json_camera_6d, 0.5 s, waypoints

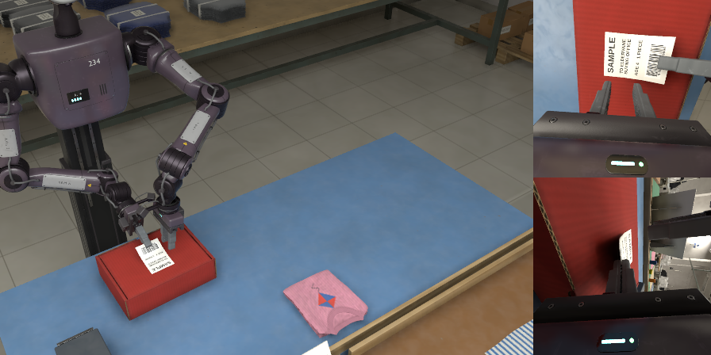R -372 208 1810, 53 76 -37, 22 -55 -81, 0. L -299 195 1761, -8 85 52, -58 -46 67, 32. Base. Camera 1350, -1 -80 -60
{"right": {"position": [-0.372, 0.208, 1.810], "rotation": [0.818, -0.351, 0.456, 0.216, -0.548, -0.808], "gripper": 0.000}, "left": {"position": [-0.299, 0.195, 1.761], "rotation": [-0.813, 0.241, -0.531, -0.577, -0.463, 0.673], "gripper": 0.032}, "base": [0.000, 0.000, 0.000]}

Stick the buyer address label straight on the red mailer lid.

{"right": {"position": [-0.373, 0.213, 1.813], "rotation": [0.818, -0.352, 0.456, 0.243, -0.508, -0.827], "gripper": 0.004}, "left": {"position": [-0.329, 0.214, 1.750], "rotation": [-0.816, 0.290, -0.500, -0.577, -0.476, 0.664], "gripper": 0.028}, "base": [0.000, 0.000, 0.000]}
